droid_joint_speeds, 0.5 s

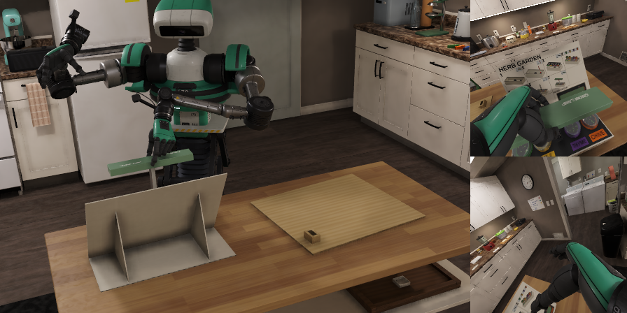R joints 78 55 -37 108 -132 86 -71, 556 -233 542, 68 51 -53, 59 -81 -2, 96, tips 15 -12 123, 21 106 124, 4 106 125, -13 107 122, -28 104 102. L joints 71 22 -73 110 31 -97 112, 477 -12 237, 22 -35 -91, -87 -49 -2, 29, tips 14 -18 124, 14 -78 125, 6 -45 63, -10 -42 56, -22 -41 51. Torso joints 373. Base. Camera 2176 525 983, -91 -14 -39, -13 99 -4

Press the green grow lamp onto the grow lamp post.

[0.00, 0.00, 0.00, -0.01, 0.00, 0.00, 0.00, 0.00, 0.000, 0.000, 0.000, 0.000, 0.000, 0.000, 0.000, 0.000, 0.000, 0.000, 0.000, 0.000, 0.000, 0.000, 0.000, -0.04, 0.01, -0.02, -0.01, -0.04, 0.04, 0.01, 0.86, 0.000, 0.000, 0.000, 0.000, 0.000, 0.000, 0.000, 0.000, 0.000, 0.000, 0.000, 0.000, 0.000, 0.000, 0.000, 0.000, 0.000, 0.000, 0.000]
